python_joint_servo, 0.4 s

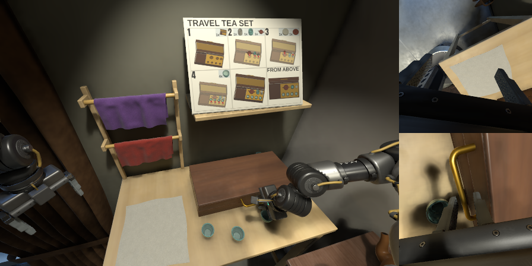R joints 82 65 -116 136 -50 -51 56, 406 -358 70, 48 -1 -88, 88 -2 48, 28. L joints 127 44 -126 123 -69 17 -147, 447 317 261, 0 0 -100, 75 -66 0, 110. Torso joints 788. Base. Head -14 35. Camera 135 -22 681, 79 -20 -58, -25 -97 0
right.servo_j([1.424, 1.134, -2.027, 2.367, -0.878, -0.898, 0.981])
right.gripper.move(0.028)
left.servo_j([2.222, 0.759, -2.202, 2.146, -1.199, 0.297, -2.567])
left.gripper.move(0.110)
torso.move(0.788)
base.move(0.000, 0.000, 0.000)
head.move(-0.249, 0.619)

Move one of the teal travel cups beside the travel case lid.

right.servo_j([1.445, 1.131, -2.032, 2.390, -0.914, -0.898, 1.024])
